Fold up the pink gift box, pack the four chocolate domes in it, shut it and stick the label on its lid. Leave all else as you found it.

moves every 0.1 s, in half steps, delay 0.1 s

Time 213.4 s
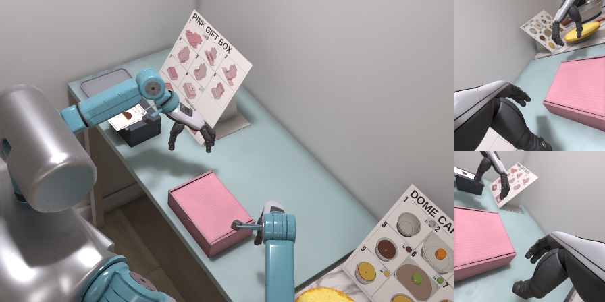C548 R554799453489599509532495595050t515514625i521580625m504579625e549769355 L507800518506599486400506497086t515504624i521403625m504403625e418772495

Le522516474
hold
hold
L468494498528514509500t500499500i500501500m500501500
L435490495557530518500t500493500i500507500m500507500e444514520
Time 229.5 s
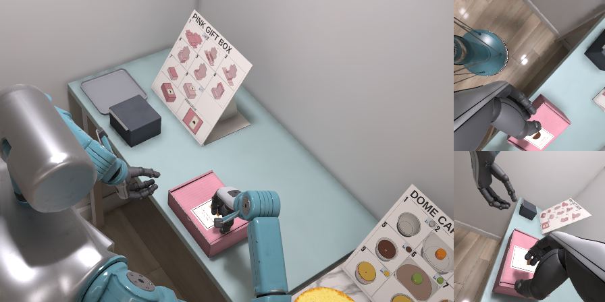C548 R529795454487599497473500596042t514518623i521575626m503574626e549769365 L484789478580534549529406518015t515468625i521439625m504438625e407765504

R542464419t501501501
R526476450t501501500i500499499
R511492483
R503500500
hold
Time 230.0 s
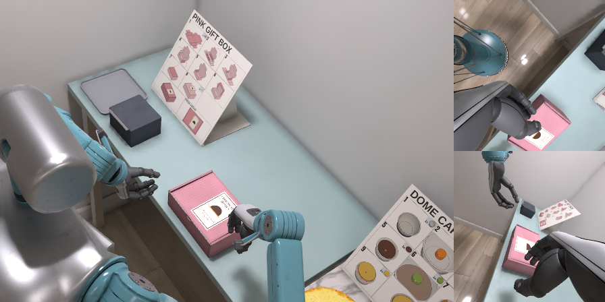C548 R537788438487599497473500596041t515519624i521574625m504575626e551761349 L484789477580534549529406518015t515468625i521439625m504438625e407765504

hold
hold
hold
hold
hold
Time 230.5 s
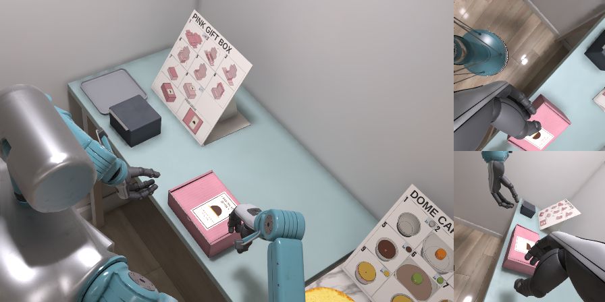C548 R538788438486599496473500596041t515519624i521574625m504575626e551761349 L484789478580534549529406518015t515468625i521439625m504438625e407765504

hold
hold
hold
hold
hold
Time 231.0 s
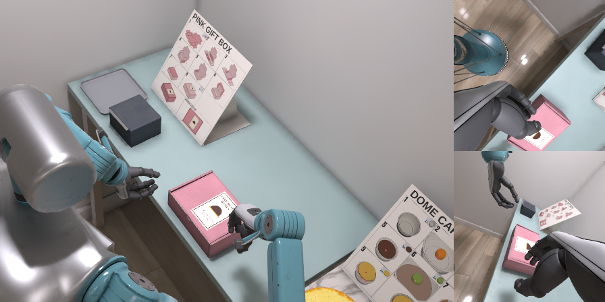C548 R538788438486599496473500596041t515519624i521574625m504575626e551761349 L484789478580534549529406518015t515468625i521439625m504438625e407765504

done
